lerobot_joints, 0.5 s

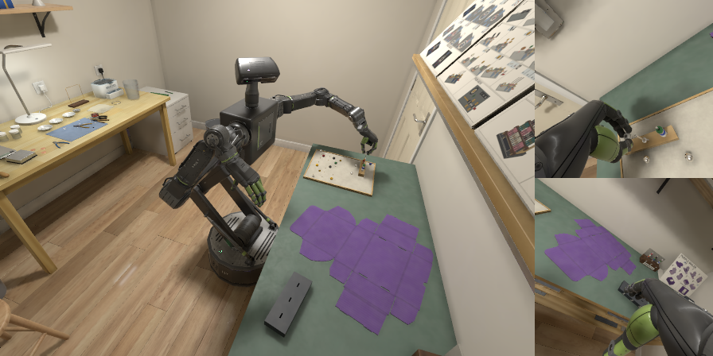R joints -25 69 82 128 94 -111 18, 256 -441 251, 0 0 -100, 100 0 0, 96, tips 15 -12 123, 21 106 124, 4 106 125, -13 107 122, -28 104 102. L joints 97 59 -94 98 62 -71 61, 564 328 125, 1 0 -100, -96 -29 -1, 8, tips 15 -35 124, 24 -58 125, 6 -58 125, -10 -41 58, -22 -41 52. Torso joints 353. Base. Camera 588 -1036 835, -32 73 -60, 89 45 6
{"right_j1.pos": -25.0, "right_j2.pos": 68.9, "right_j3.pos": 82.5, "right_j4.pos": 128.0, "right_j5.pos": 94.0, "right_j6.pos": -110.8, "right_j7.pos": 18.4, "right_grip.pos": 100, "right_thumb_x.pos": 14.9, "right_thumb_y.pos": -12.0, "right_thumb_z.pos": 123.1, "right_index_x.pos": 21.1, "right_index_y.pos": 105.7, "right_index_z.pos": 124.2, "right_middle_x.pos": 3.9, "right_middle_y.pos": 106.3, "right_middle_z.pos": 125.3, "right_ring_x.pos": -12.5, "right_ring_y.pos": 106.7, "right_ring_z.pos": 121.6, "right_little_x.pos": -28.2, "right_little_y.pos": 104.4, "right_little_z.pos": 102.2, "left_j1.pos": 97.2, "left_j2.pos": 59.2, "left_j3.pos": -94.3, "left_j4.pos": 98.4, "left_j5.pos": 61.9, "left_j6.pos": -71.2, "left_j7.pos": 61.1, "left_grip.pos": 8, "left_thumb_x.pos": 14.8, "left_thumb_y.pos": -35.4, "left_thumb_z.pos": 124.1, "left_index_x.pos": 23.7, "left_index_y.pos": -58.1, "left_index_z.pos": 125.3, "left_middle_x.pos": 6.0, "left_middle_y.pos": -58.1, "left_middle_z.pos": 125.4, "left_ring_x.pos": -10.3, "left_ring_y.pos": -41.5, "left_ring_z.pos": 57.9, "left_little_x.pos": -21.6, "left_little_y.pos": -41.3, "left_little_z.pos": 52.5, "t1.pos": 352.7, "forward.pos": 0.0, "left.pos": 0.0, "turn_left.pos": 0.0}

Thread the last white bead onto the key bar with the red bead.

{"right_j1.pos": -25.2, "right_j2.pos": 68.4, "right_j3.pos": 82.3, "right_j4.pos": 128.4, "right_j5.pos": 93.7, "right_j6.pos": -110.6, "right_j7.pos": 18.2, "right_grip.pos": 100, "right_thumb_x.pos": 14.9, "right_thumb_y.pos": -12.0, "right_thumb_z.pos": 123.1, "right_index_x.pos": 21.1, "right_index_y.pos": 105.6, "right_index_z.pos": 124.3, "right_middle_x.pos": 3.9, "right_middle_y.pos": 106.3, "right_middle_z.pos": 125.3, "right_ring_x.pos": -12.6, "right_ring_y.pos": 106.7, "right_ring_z.pos": 121.6, "right_little_x.pos": -28.2, "right_little_y.pos": 104.3, "right_little_z.pos": 102.2, "left_j1.pos": 95.6, "left_j2.pos": 63.5, "left_j3.pos": -94.2, "left_j4.pos": 95.6, "left_j5.pos": 62.7, "left_j6.pos": -67.0, "left_j7.pos": 55.0, "left_grip.pos": 0, "left_thumb_x.pos": 15.9, "left_thumb_y.pos": -42.7, "left_thumb_z.pos": 122.2, "left_index_x.pos": 23.6, "left_index_y.pos": -54.7, "left_index_z.pos": 124.3, "left_middle_x.pos": 5.7, "left_middle_y.pos": -55.2, "left_middle_z.pos": 123.9, "left_ring_x.pos": -10.5, "left_ring_y.pos": -41.7, "left_ring_z.pos": 57.8, "left_little_x.pos": -20.7, "left_little_y.pos": -40.3, "left_little_z.pos": 53.0, "t1.pos": 355.3, "forward.pos": -0.2, "left.pos": 0.1, "turn_left.pos": 0.0}
